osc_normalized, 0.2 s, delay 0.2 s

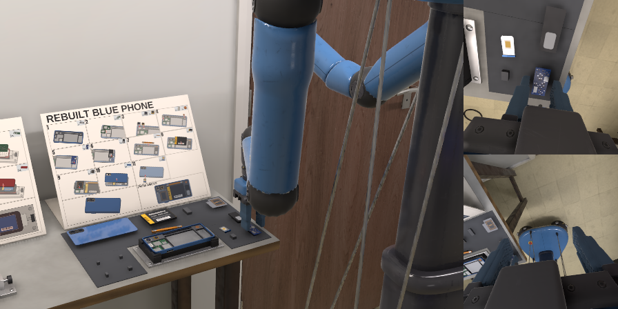R 634 -67 255, 0 0 -100, 0 -100 0, 94. L 416 105 30, 0 0 -100, 17 -99 0, 33. Base. Camera -828 669 764, 86 -35 -37, -36 -93 3

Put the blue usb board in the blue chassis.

[0.000, 0.000, 0.000, 0.000, 0.000, 0.000, -1.00, 0.000, 0.000, -0.027, 0.000, 0.000, 0.000, 0.29, 0.000, 0.000, 0.000]
